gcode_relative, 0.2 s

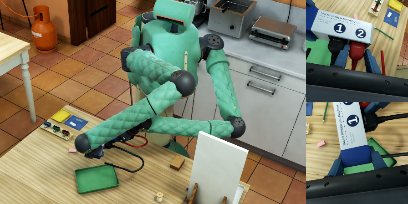R 490 -568 147, -46 34 -82, 59 81 0, 55. L 429 -462 158, -43 -56 -71, -80 60 1, 37. Camera 1795 -856 1516, -72 31 -62, 36 93 6

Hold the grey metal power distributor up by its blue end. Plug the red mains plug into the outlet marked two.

T1 G91 G1 X-0.1 Y-0.1 Z0.0 A0.0 B0.0 C0.0 S44.7
T2 G91 G1 X9.1 Y10.9 Z14.0
